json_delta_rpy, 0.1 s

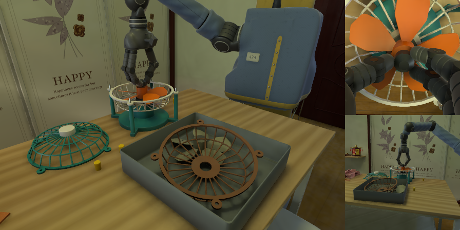R 718 -297 165, 0 0 -100, 97 -24 0, 20, tips 0 -23 176, 15 20 178, -15 21 178. Base. Camera 1295 236 384, -75 -51 -43, -56 83 -1

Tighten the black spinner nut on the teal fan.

{"arm": {"grip": 0.16, "thumb": {"thumb_x": 0.0, "thumb_y": -1.8, "thumb_z": 0.2}, "index": {"index_x": 0.0, "index_y": 1.5, "index_z": 0.1}, "middle": {"middle_x": 0.0, "middle_y": 2.8, "middle_z": 0.3}}}
